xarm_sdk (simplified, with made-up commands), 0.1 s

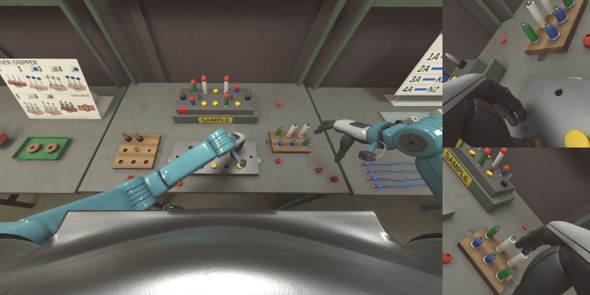R 359 -367 202, 0 0 -100, 98 20 0, 96, tips 15 -12 123, 23 106 124, 6 106 125. L 412 -65 62, 0 0 -100, -86 51 0, 26, tips 14 -25 124, 24 -66 125, 6 -66 125. Base. Head 0 60. Camera 94 1 636, 50 0 -86, 0 -100 0
right.set_servo_cartesian([358.7, -367.0, 202.4, 179.8, 0.1, 101.7])
right.set_gripper_position(850)
right.move_thumb(15.1, -12.1, 123.1)
right.move_index(23.4, 105.6, 124.3)
right.move_middle(6.3, 106.3, 125.3)
left.set_servo_cartesian([412.4, -64.8, 62.2, -179.8, -0.2, -120.6])
left.set_gripper_position(234)
left.move_thumb(14.5, -24.9, 123.9)
left.move_index(24.4, -66.1, 124.9)
left.move_middle(5.9, -66.4, 124.9)
base.move(0.0, 0.0, 0.0)
head.move(-0.1, 59.9)

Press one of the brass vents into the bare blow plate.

right.set_servo_cartesian([360.1, -367.4, 201.3, 179.8, -0.1, 101.7])
right.move_thumb(15.0, -12.0, 123.1)
right.move_index(22.7, 105.6, 124.3)
right.move_middle(6.2, 106.3, 125.3)
left.set_servo_cartesian([412.4, -62.7, 58.2, -179.8, 0.1, -120.5])
left.set_gripper_position(202)
left.move_thumb(15.5, -28.9, 123.9)
left.move_index(24.4, -66.2, 124.9)
left.move_middle(5.9, -66.5, 124.8)
base.move(0.1, -0.1, 0.0)
